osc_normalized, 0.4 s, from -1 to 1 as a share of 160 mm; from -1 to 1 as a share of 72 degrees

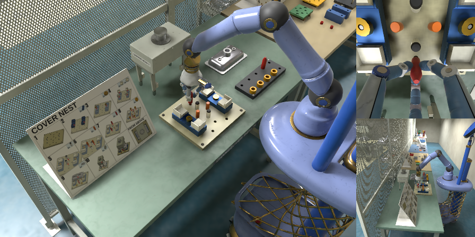R 515 191 70, -2 1 -100, 50 87 0, 13, tips 0 -14 146, 14 8 146, -12 7 146. Base. Camera -167 977 1146, 45 -47 -76, -72 -70 0

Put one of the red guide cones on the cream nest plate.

[-0.004, -0.002, -0.030, 0.000, 0.000, 0.000, 1.00, 0.000, 0.000, 0.000, 0.000, 0.000, 0.000, 0.000, 0.000, 0.000, 0.000, 0.000, 0.000]
